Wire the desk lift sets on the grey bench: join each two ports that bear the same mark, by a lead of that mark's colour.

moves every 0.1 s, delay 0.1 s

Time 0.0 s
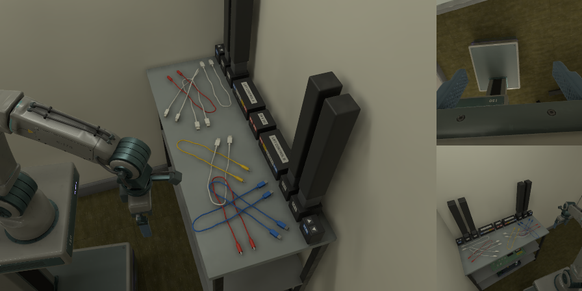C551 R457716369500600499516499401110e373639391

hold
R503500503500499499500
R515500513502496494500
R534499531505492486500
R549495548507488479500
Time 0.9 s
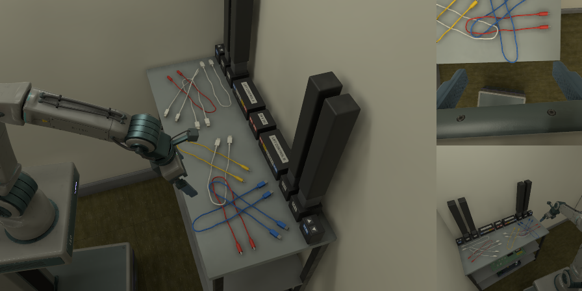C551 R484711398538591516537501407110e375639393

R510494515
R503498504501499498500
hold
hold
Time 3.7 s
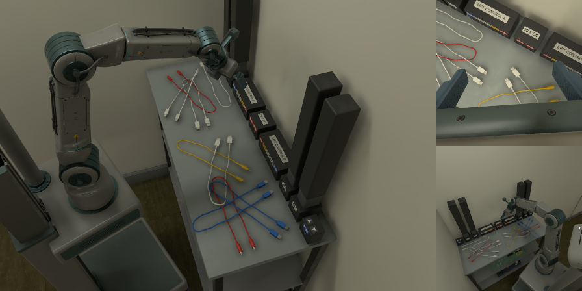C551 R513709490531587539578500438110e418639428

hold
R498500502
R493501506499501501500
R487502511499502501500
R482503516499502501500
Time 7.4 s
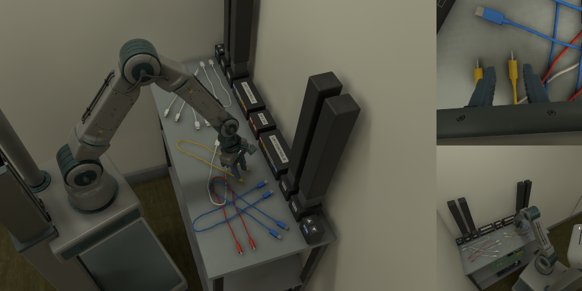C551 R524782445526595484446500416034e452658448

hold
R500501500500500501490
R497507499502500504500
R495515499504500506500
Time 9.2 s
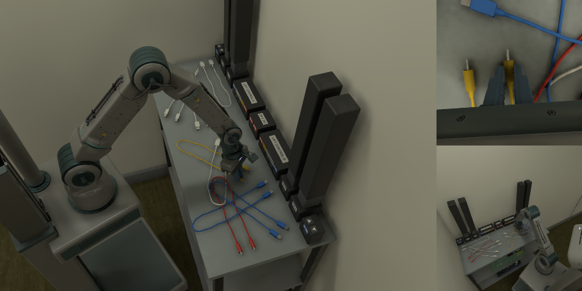C551 R522789444519597487446500416011e458662445

R497479514500495499500
R496482528500490499500
R495486540499487500500
R495490548499485499500
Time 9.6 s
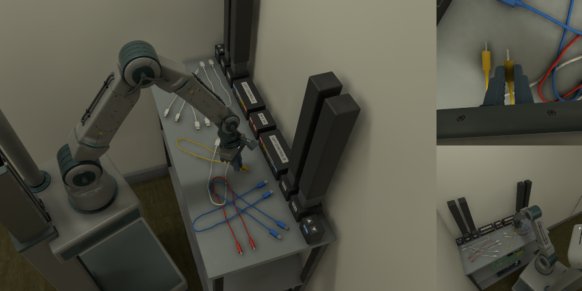C551 R521781453521597489455500411011e452658445

R494493552500484499500
R493495552500484499500
R494497552500484499500
R494499553500484499500
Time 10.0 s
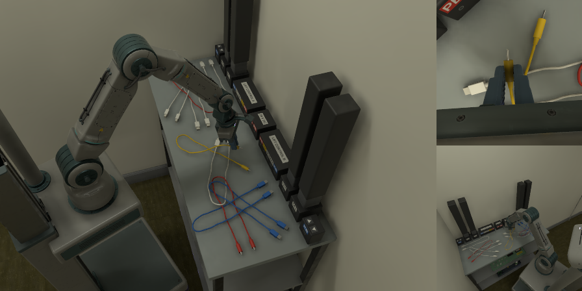C551 R519778475525597494477500403011e448658452

R495499553501484499500e501507513
R495500552501485499500e503508513
R495501551501485499500e503510515
R495502552500484499500e503512517
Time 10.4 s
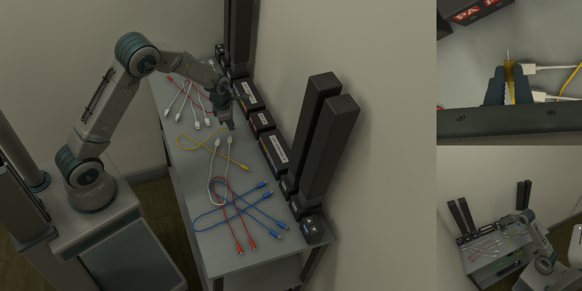C551 R516778499527596500501500400011e449661459

R497503553500484498500e505515518
R499504550501485498500e507517518
R500507541501487499500
R503508529501491500500
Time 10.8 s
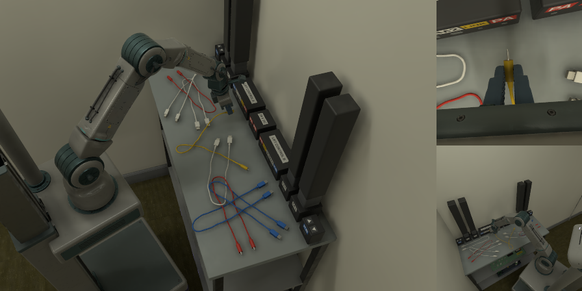C551 R515779521528596507524500403011e451667467

R503505514501495500500
R501502504
hold
hold
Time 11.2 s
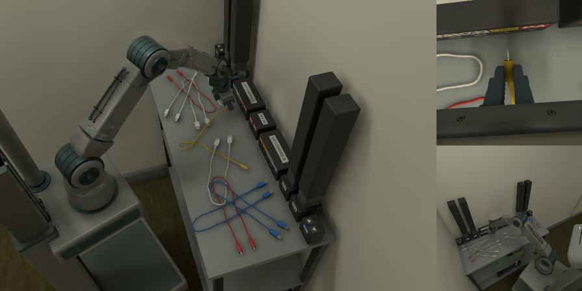C551 R516781527528596509530501405011e453671469

R506501502499500501500
R511503504498499502500
R511505504
R509506503
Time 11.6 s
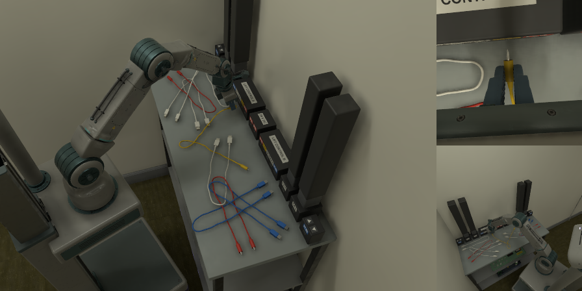C551 R519782528526596508531499405011e455674470

R506505502
R505505502
R506502501
R505499502
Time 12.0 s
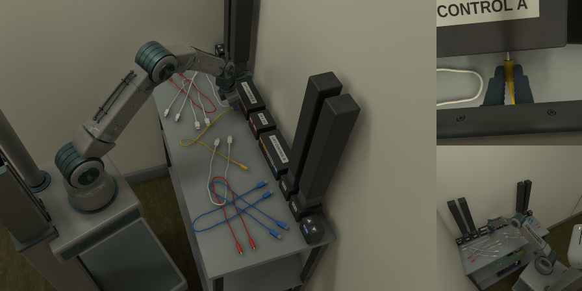C551 R522785529526596507531499405011e458677471

R504499502
hold
hold
R505499502
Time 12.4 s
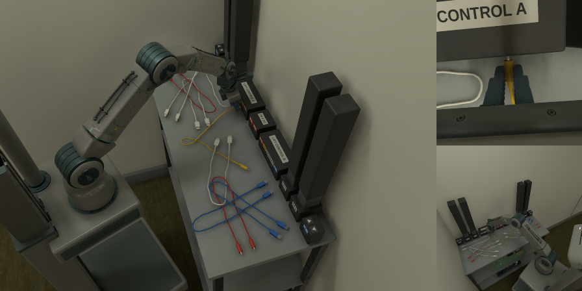C551 R523784529525596507531499405011e458678471

R509499503
R512499504
R514500505
R512500505
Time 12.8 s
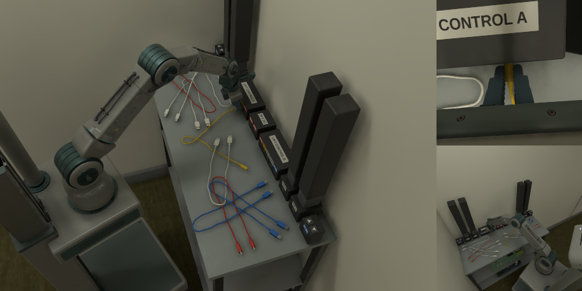C551 R525784529525597507531499405011e460680471

R510500503
R506500502
R502500500
R500500500
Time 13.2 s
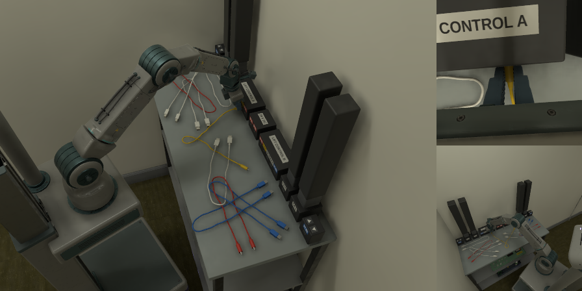C551 R525784529524597507531499405011e460680471

R500500500
R500500500
hold
R500500500
hold
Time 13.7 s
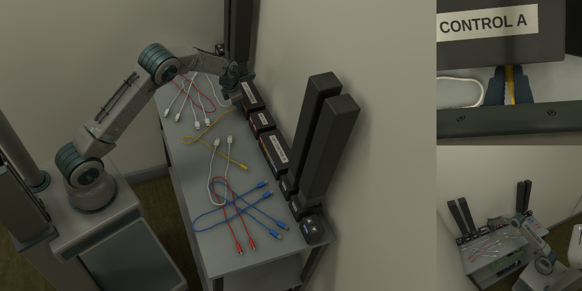C551 R525784529526596508531499405011e459679471

R500500500500500500510
R500500499500500500508
hold
hold
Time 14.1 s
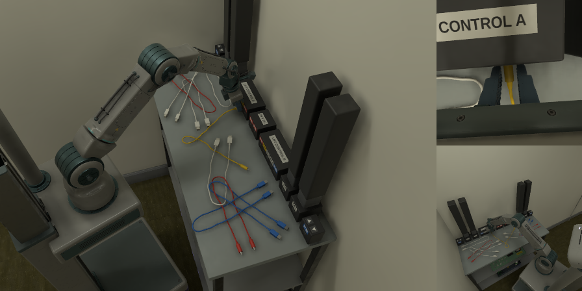C551 R525784529526596508531499405019e459679471

hold
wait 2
R497489499
R495478496500501500500
R496476482500507500500
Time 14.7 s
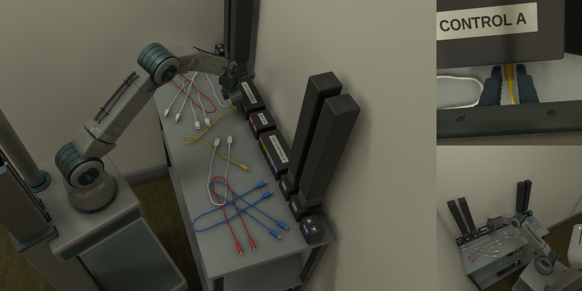C551 R524783529526596508531499405019e458678471

R500482465500514499516
R504489449500519499500
R504494441500522499500
R504499437500523499500
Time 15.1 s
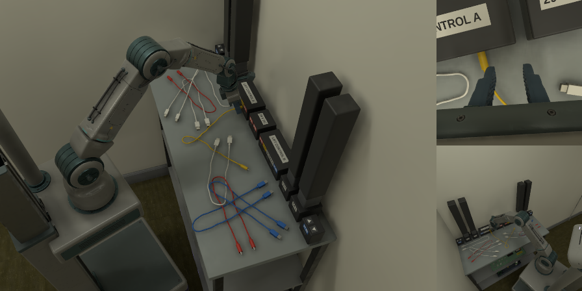C551 R524774515528596503513499401035e453668465

R504502437500523499500
R505504437500523499500
R505506437499523500500
R504508437499523500500e503496487
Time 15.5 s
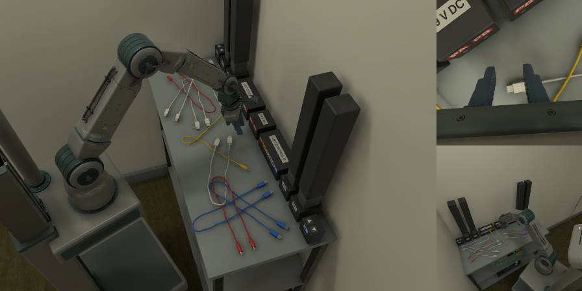C551 R526775487529595494478500402035e450662458

R504510441499522499500e505498488
R503512452499518499500e507502494
R502514467499513500500e507505499
R501509483500507500500
